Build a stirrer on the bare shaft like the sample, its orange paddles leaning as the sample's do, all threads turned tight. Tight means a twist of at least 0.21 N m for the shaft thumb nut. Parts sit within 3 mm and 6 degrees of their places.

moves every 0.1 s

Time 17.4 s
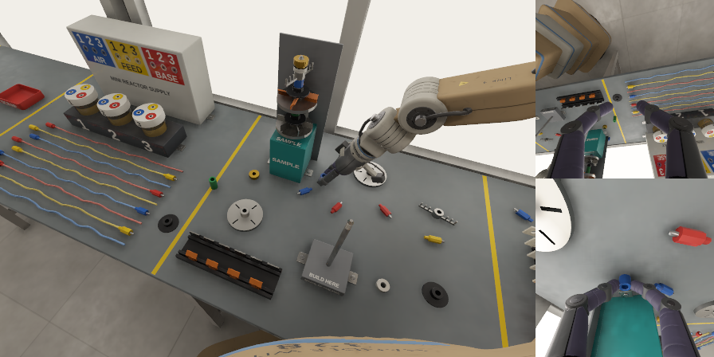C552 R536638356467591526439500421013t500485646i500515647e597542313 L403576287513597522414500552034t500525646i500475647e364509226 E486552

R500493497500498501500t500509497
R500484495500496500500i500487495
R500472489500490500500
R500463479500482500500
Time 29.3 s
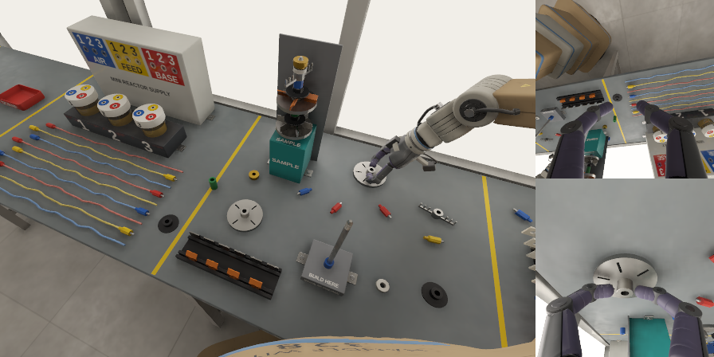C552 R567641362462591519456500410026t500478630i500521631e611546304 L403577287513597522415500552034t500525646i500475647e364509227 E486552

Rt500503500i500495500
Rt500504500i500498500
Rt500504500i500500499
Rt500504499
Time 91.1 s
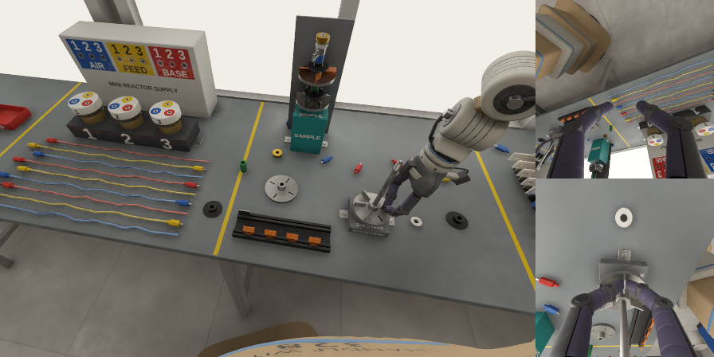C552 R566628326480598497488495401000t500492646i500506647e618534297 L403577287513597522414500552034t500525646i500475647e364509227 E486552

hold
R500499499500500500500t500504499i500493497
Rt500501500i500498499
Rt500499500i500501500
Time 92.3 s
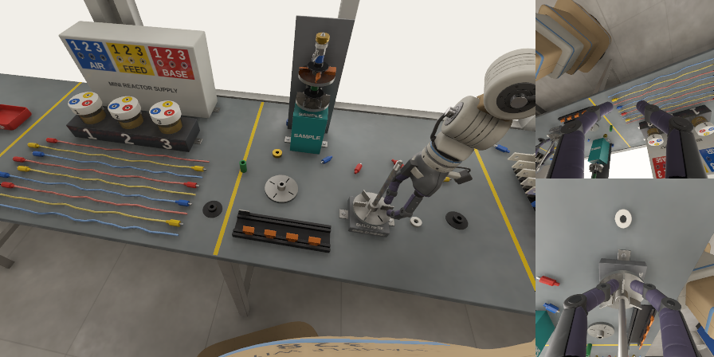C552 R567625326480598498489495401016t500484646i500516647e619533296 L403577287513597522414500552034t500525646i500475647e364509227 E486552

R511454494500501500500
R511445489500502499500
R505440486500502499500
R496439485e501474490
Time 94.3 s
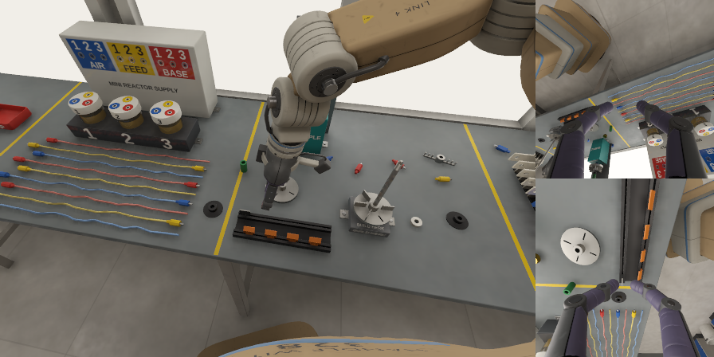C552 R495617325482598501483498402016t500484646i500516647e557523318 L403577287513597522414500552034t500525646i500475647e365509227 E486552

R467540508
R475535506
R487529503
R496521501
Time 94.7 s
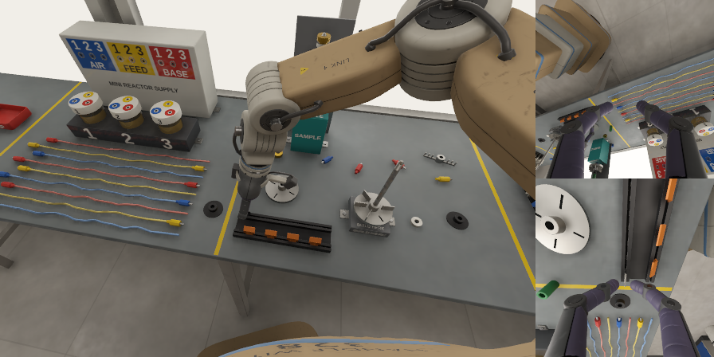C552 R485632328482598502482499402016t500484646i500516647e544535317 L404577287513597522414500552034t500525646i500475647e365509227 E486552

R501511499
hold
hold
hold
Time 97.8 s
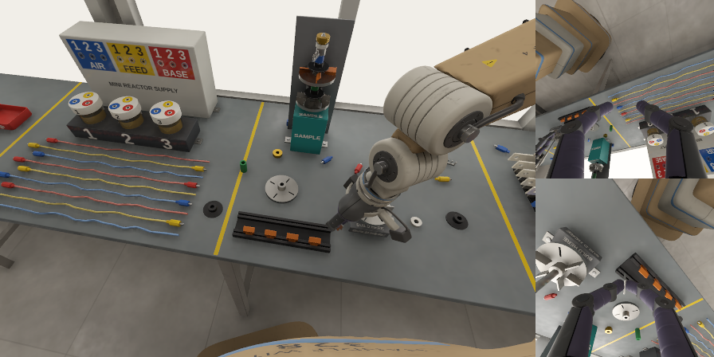C552 R538621313489598516415499448000t500492646i500507647e587527316 L403577287514597522415500552034t500525646i500475647e364509227 E486552

R561502515500513499500
R555502514500512499500
R545501512500510500500
R531500509500507500500
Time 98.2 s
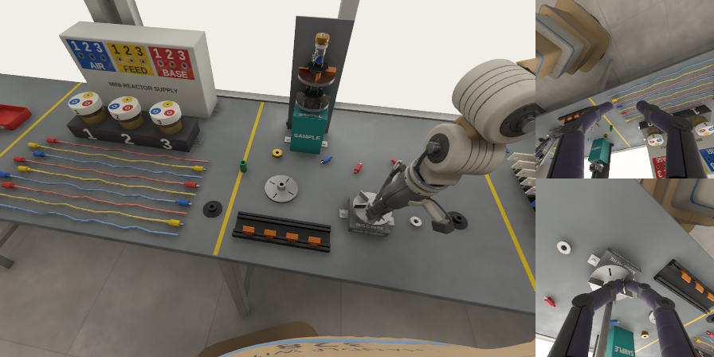C552 R558622319491598517408499462000t500492646i500509647e610531304 L403577287514597522415500552034t500525646i500475647e364509227 E486552

R516500505
Ri500490495
hold
hold
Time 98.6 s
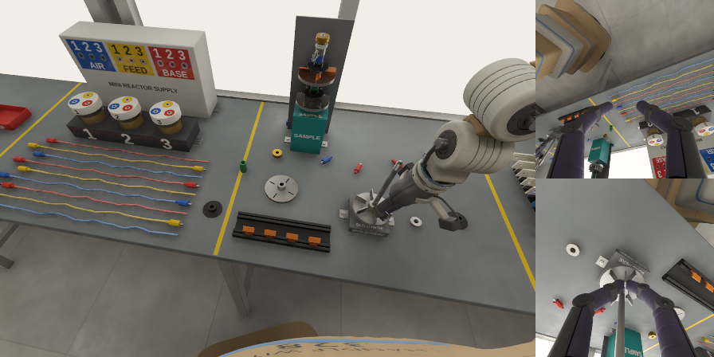C552 R561622319492598517407499463000t500493646i500507647e614532301 L403577287513597522414500552034t500525646i500475647e364509227 E486552

hold
hold
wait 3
R499498500
hold
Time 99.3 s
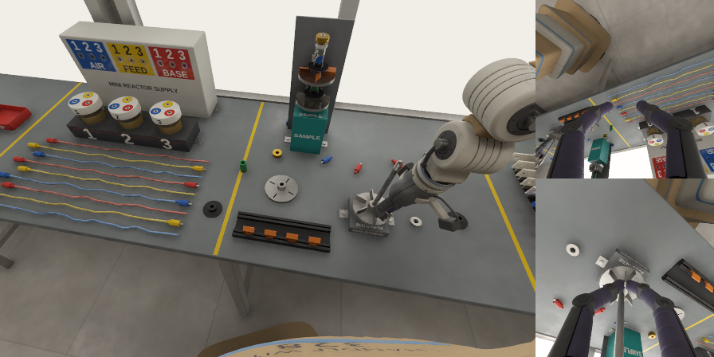C552 R560622320492598518407499463000t500493646i500507647e614532301 L403577287513597522414500552034t500525646i500475647e364509227 E486552

hold
hold
R502490499500497500500
R503483499500491500500
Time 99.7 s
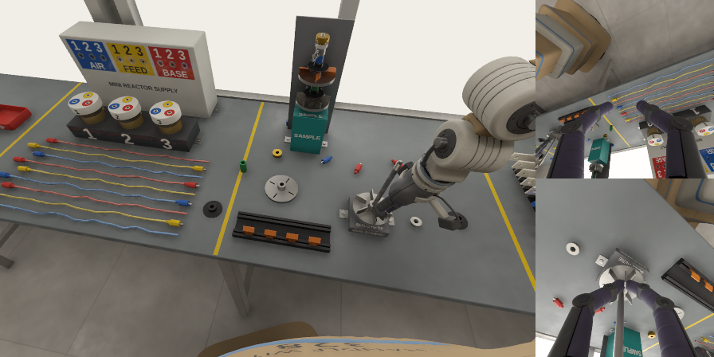C552 R560621320492598517408499462000t500493646i500507647e614531301 L403577287513597522414500552034t500525646i500475647e364509227 E486552

R506483501500478500500e513492486
R509489503500467499500
R510494505500461500500
R510497506500458500500
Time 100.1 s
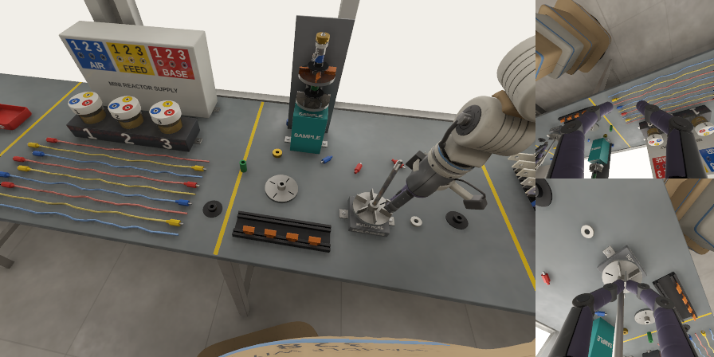C552 R563616321486598513431500428000t500493646i500507647e620530294 L403577287513597522414500552034t500525646i500475647e364509227 E486552

R508499508500459500500
R506499509501459500500
R505499509501458500500
R504501510501458500500e490494510
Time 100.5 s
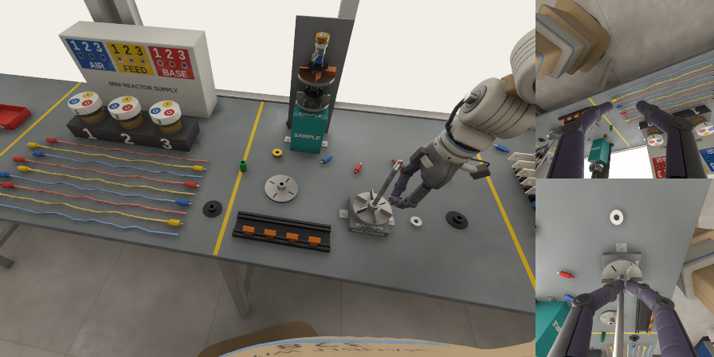C552 R566616325481598503483500401000t500493646i500507647e621531293 L403577287513597522414500552034t500525646i500475647e364509227 E486552

R502505511500460500500
R500508512501463500500
R499512508501474500500
R500512503501487499500
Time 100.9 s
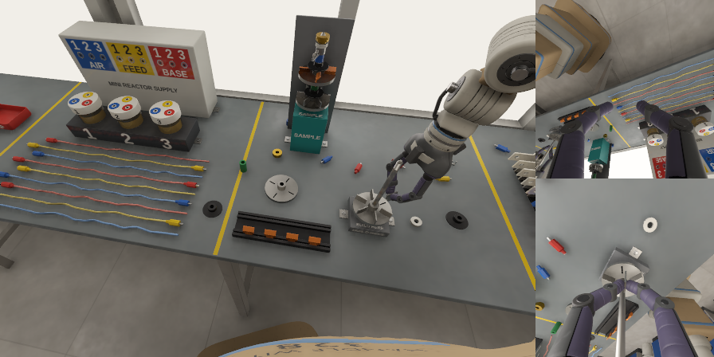C552 R566620329482598494533500406000t500493646i500507647e615530299 L403577287513597522414500552034t500525646i500475647e364509227 E486552

R500507500
R500501499501499500500
hold
hold
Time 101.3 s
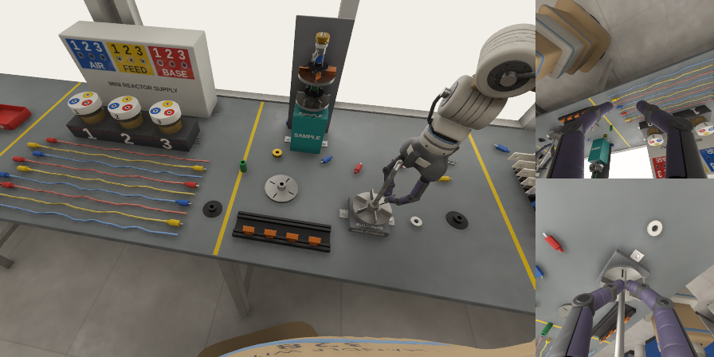C552 R566622329482598493537500407000t500493646i500507647e615530300 L403577287513597522414500552034t500525646i500475647e364509227 E486552

R500499499500500500500
hold
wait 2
R500500501497498509500
R499502503495496517500
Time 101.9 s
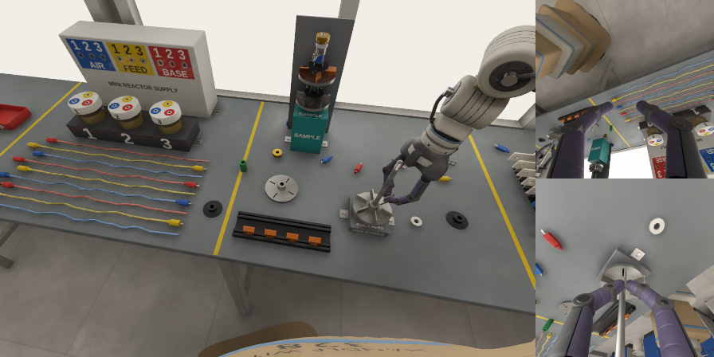C552 R566622330475596490538501408000t500493646i500507647e616531299 L403577287513597522414500552034t500525646i500475647e364509227 E486552

R500502503497497514500
R501501501499499506500
hold
hold
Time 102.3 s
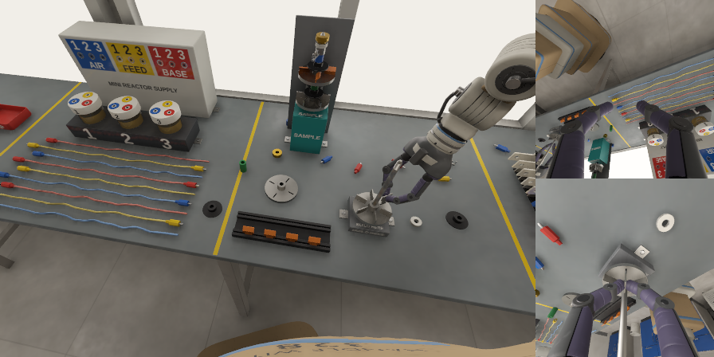C552 R566623331466593488540502408000t500493646i500507647e617533298 L403577287513597522414500552034t500525646i500475647e364509227 E486552

R499499498
hold
hold
hold
R500501499
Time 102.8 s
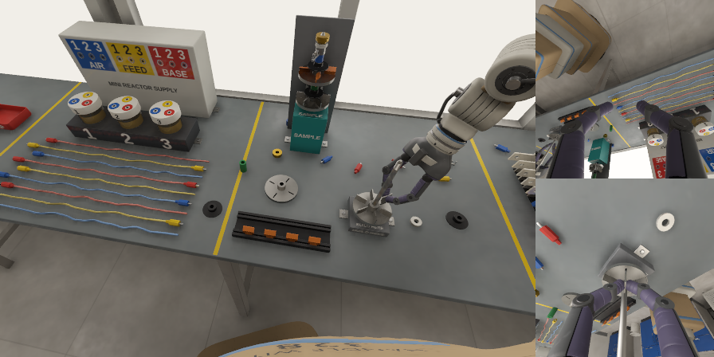C552 R566623330466593488540502408000t500493646i500507647e617534298 L403577287513597522414500552034t500525646i500475647e364509227 E486552

R500504498
R500508498
R500509499
R500506499
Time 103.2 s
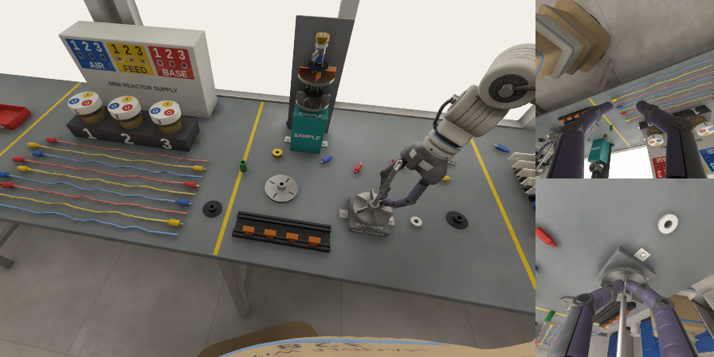C552 R566626330467593488540502408000t500493646i500507647e617535298 L403577287513597522414500552034t500525646i500475647e364509227 E486552

hold
hold
hold
R501498495500514500500
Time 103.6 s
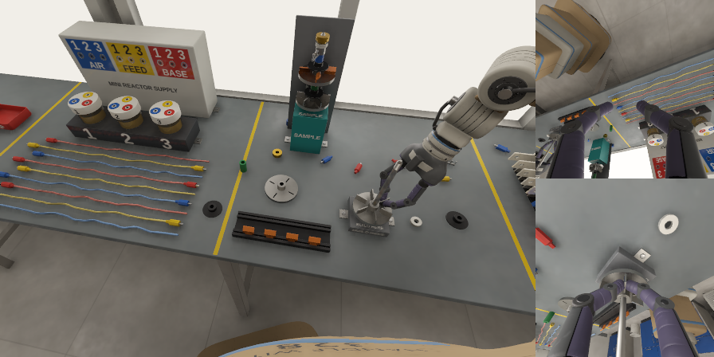C552 R566627330466593488538502408000t500493646i500507647e617535298 L403577287513597522414500552034t500525646i500475647e364509227 E486552

R502498490500529500500
R501499487500536500500
R500499488500534500500
R500499493500523500500
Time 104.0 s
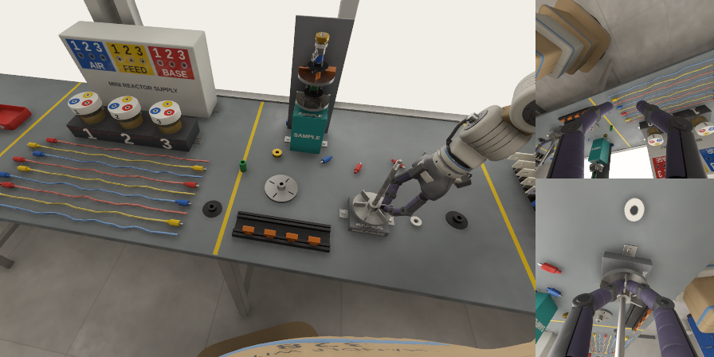C552 R566627326465594505492502400000t500493646i500507647e625538289 L403576287513597522415500552034t500525646i500475647e364509227 E486552

R499498498t500504498
hold
hold
hold
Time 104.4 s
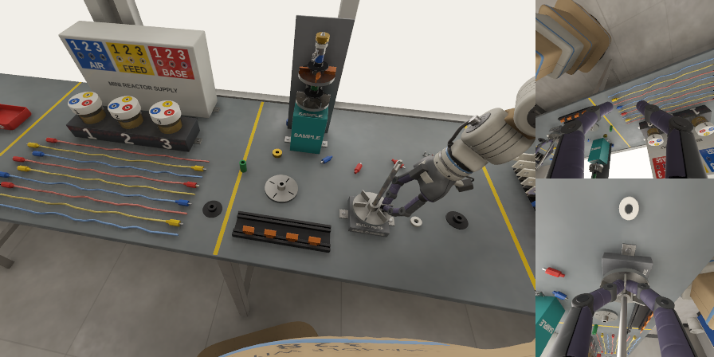C552 R566627326465594506488502401000t500492646i500507646e626539287 L403577287513597522415500552034t500525646i500475647e364509227 E486552

hold
R500499498
R500499497
hold
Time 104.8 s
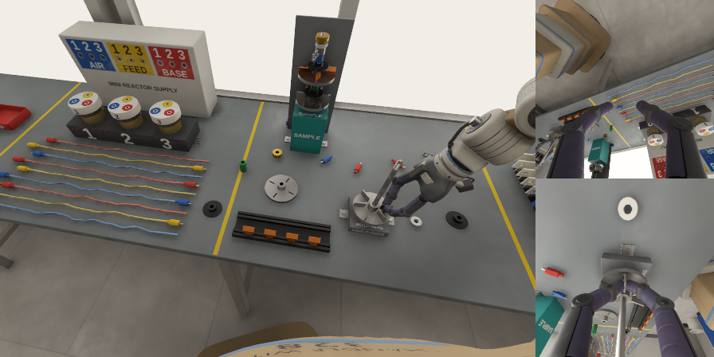C552 R566627326465593506488502401000t500492646i500507646e626539287 L403577287513597522414500552034t500525646i500475647e364509227 E486552

hold
hold
Rt500502499i500495498
Rt500501500i500500501
Rt500498500i500502500
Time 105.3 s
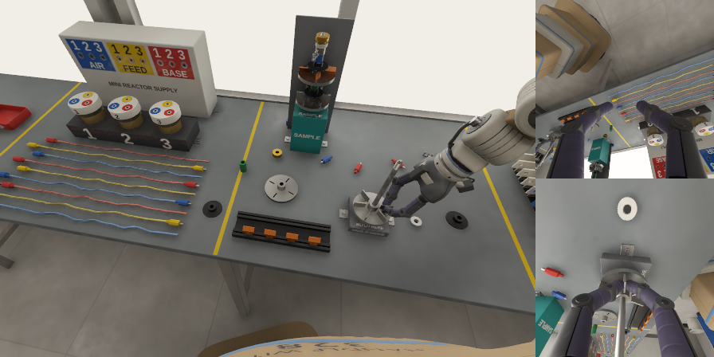C552 R566627326465593506489502401000t500492646i500508647e626539287 L403577287513597522414500552034t500525646i500475647e364509227 E486552

Rt500496500i500504500
Rt500492500i500507499
Rt500493500
Rt500496500
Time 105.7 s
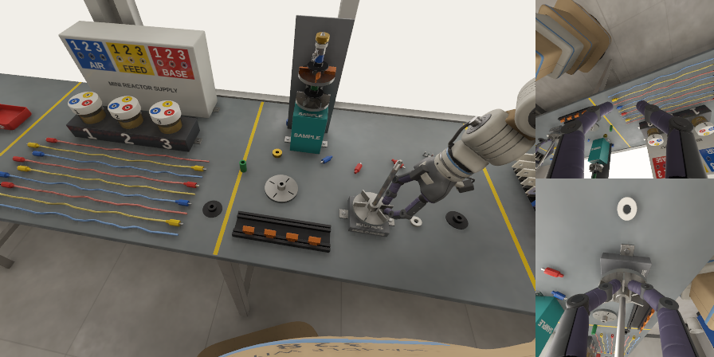C552 R566627326465593506489502401012t500485646i500513646e626539287 L403577287513597522414500552034t500525646i500475647e364509227 E486552

hold
R502492499
R504480499
R505477499e504492494
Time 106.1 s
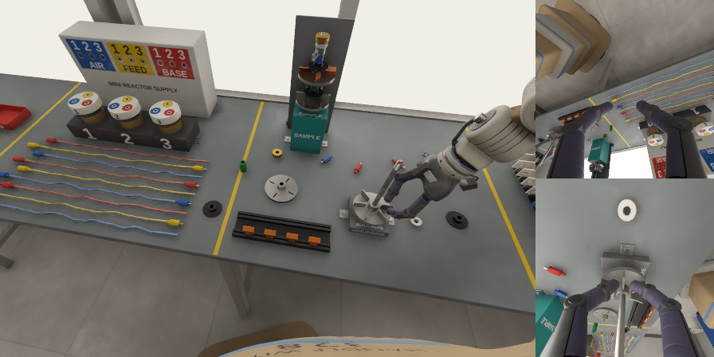C552 R567624326465593506488502401015t500484646i500515646e627538285 L403577287513597522414500552034t500525646i500475647e364509227 E486552

hold
R500496499
hold
hold
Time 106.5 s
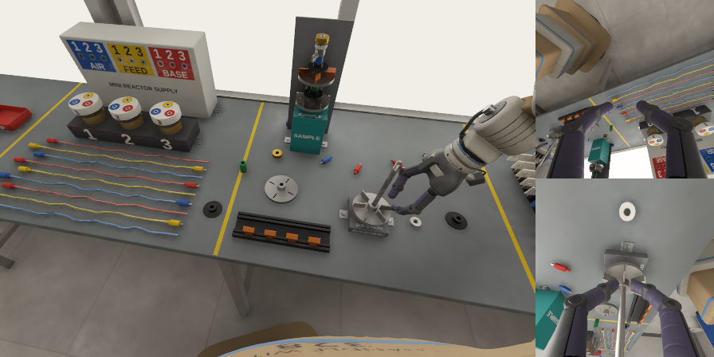C552 R568621326465593506488502401015t500484646i500515646e628537285 L403577287513597522415500552034t500525646i500475647e364509227 E486552

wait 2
Rt500492503i500509503
Rt500473506i500527506
Rt500455503i500546503
Rt500454498i500550497
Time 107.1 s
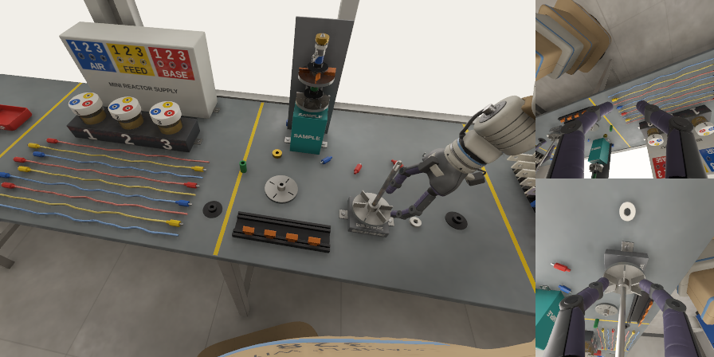C552 R568621326465593506489502401062t500460652i500538652e628537285 L403577287513597522414500552034t500525646i500475647e364509227 E486552

Rt500466494
hold
hold
Ri500503499
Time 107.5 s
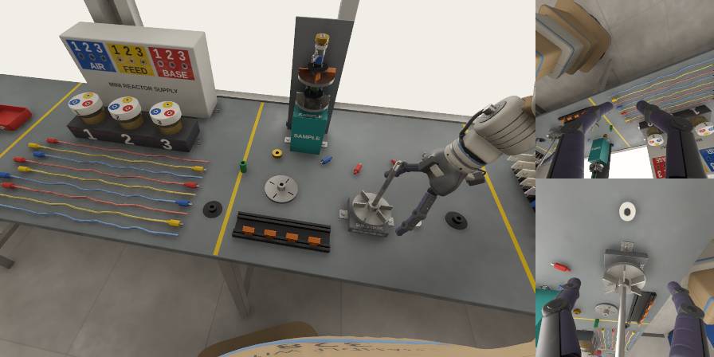C552 R568621326465593506489502401126t500426646i500573647e628537285 L403577287513597522414500552034t500525646i500475647e364509227 E486552

Rt500499500
hold
R502499499500501500500t500505500i500494500
R513501498500505501500t500513500i500488500
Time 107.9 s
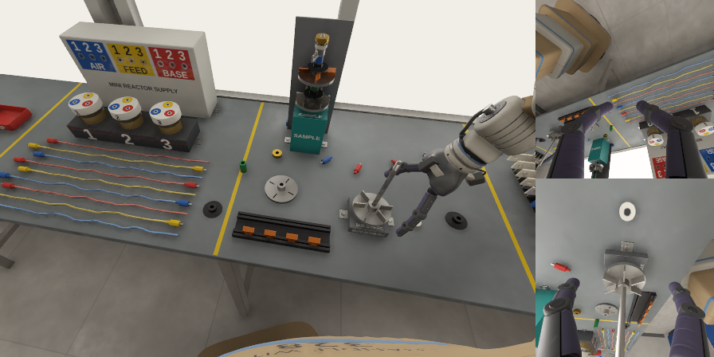C552 R568621326465593506488502401126t500426646i500573647e628537285 L403577287513597522414500552034t500525646i500475647e364509227 E486552

R527504497500509501500i500488500
R541508496500514502500t500510500i500489500
R550510496500518502500t500507500i500489500
R554511496500520502500t500505500i500488500
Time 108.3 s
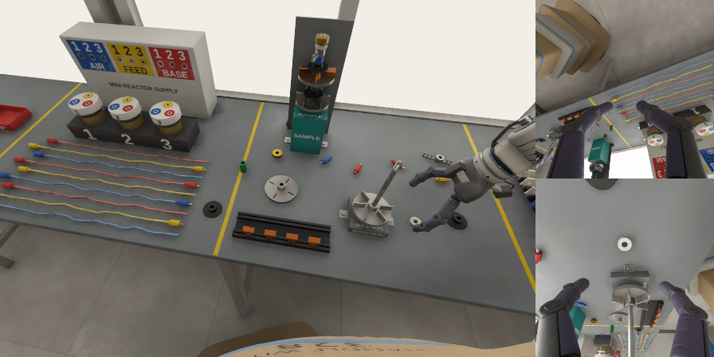C552 R583625325464593513470501405101t500441646i500558647e634541272 L403577287513597522415500552034t500525646i500475647e364509227 E486552

R553511496501519502500t500505500i500489500e509513463
R553511496501519502500t500506500i500488498e507514466
R550511496501518502500t500507500i500488493
R545509497501517502500t500508500i500488489
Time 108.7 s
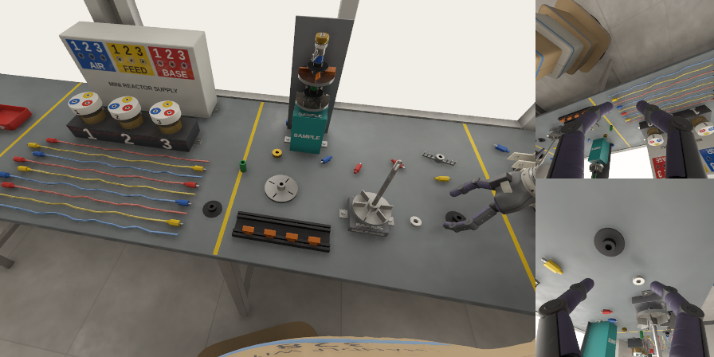C552 R605630324465591523445500417078t500448646i500543645e637546258 L403577288513597522414500552034t500525646i500475647e364509227 E486552

R534507497500513501500t500508499i500488486
R519503498500507500500t500508496i500489490
Rt500508493i500491494
Rt500509490i500497498
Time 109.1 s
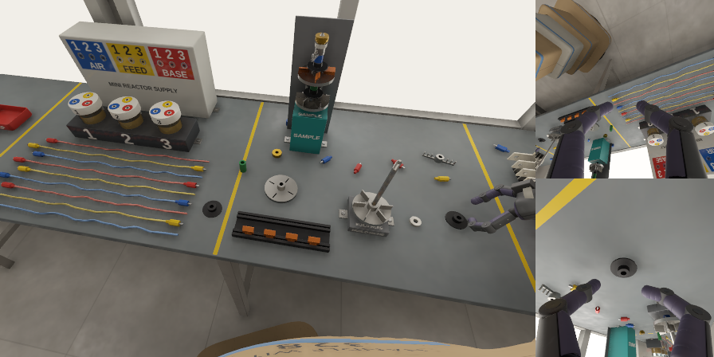C552 R615632324467590527435499424054t500458643i500529631e637547254 L403577288513597522414500552034t500525646i500475647e364509227 E486552

Rt500512487i500497499
Rt500510491
Rt500508494
Rt500502501
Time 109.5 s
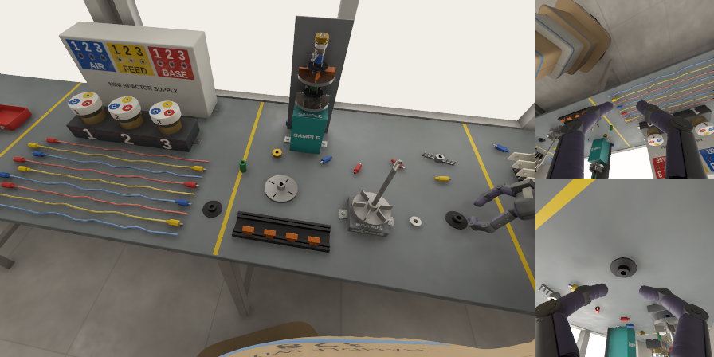C552 R615632324467591527435500424039t500471631i500526630e637547254 L403577288513597522414500552034t500525646i500475647e364509227 E486552

Rt500496505i500495499
Rt500498500i500499500
Rt500501497
Rt500503496
hold
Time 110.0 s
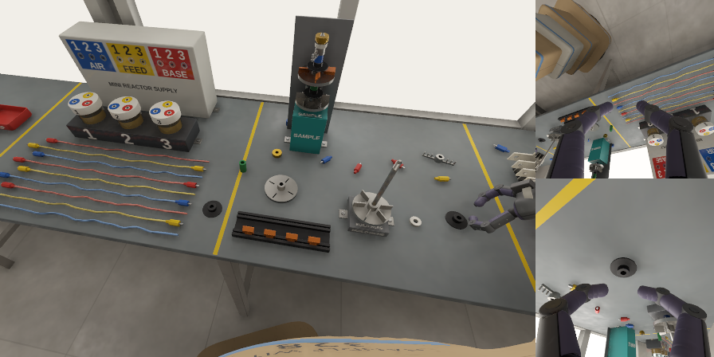C552 R615632324467591527435500424037t500471630i500525630e637547254 L403577288513597522414500552034t500525646i500475647e364509227 E486552

Rt500503500i500501500
R499498500
hold
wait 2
R497507503
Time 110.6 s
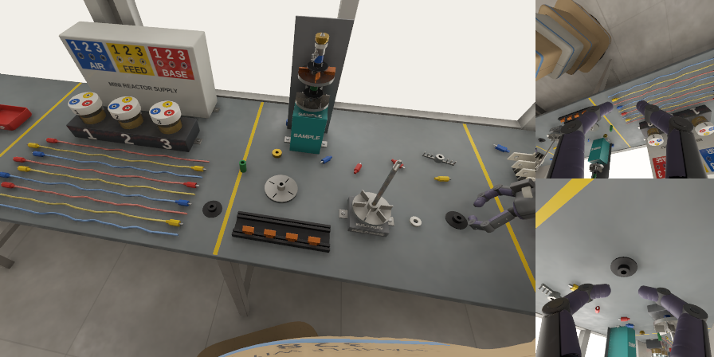C552 R615632324467591527435500424035t500474630i500525630e637547255 L403577288513597522414500552034t500525646i500475647e364509227 E486552

R494515507
R494519506
R497519503
R499515500
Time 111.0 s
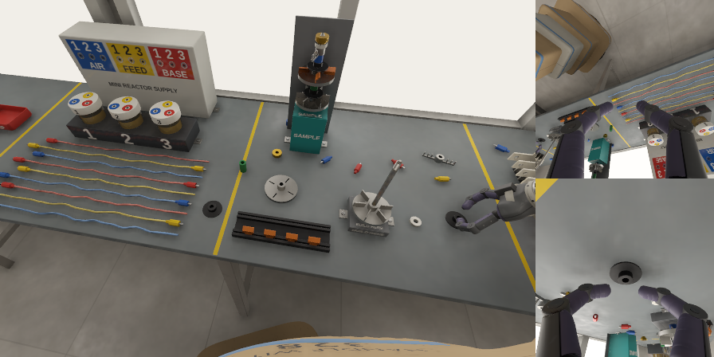C552 R613640326467591527436499423035t500474630i500525630e636545261 L403577288513597522414500552034t500525646i500475647e364509227 E486552

R500510499e499496509
R499505499e499496506
hold
hold
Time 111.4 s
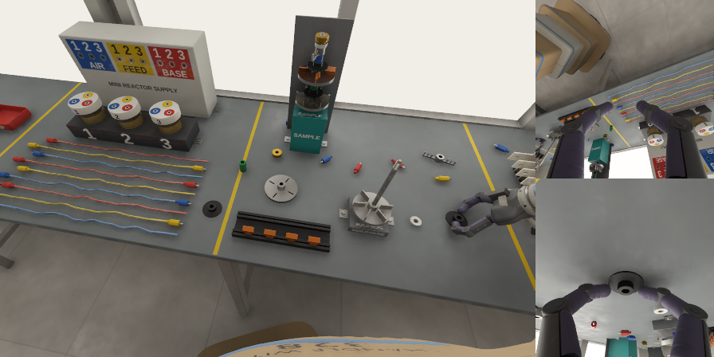C552 R613643327467591527436499424035t500474630i500525630e636544263 L403577288513597522414500552034t500525646i500475647e364509227 E486552

hold
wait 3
Rt500504500i500495500
hold
Rt500504500
